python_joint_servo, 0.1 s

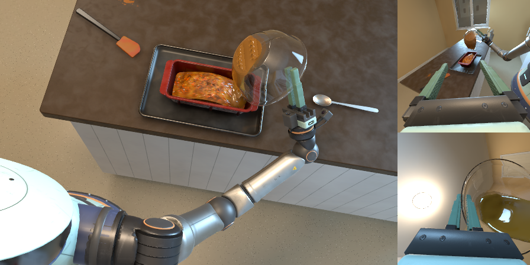R joints 26 25 41 70 -47 73 13, 503 -477 1190, 58 41 70, 49 51 -70, 10. L joints 17 45 31 133 -67 78 -17, 348 201 1234, 44 -88 -16, -90 -44 -3, 80. Torso joints 377. Camera -8 -280 1995, 37 0 -93, 16 -99 6
right.servo_j([0.448, 0.432, 0.708, 1.227, -0.817, 1.281, 0.227])
right.gripper.move(0.010)
left.servo_j([0.303, 0.782, 0.542, 2.313, -1.165, 1.367, -0.291])
left.gripper.move(0.080)
torso.move(0.377)

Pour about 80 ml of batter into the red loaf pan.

right.servo_j([0.456, 0.392, 0.739, 1.188, -0.765, 1.264, 0.234])
right.gripper.move(0.000)
left.servo_j([0.302, 0.781, 0.547, 2.314, -1.163, 1.370, -0.291])
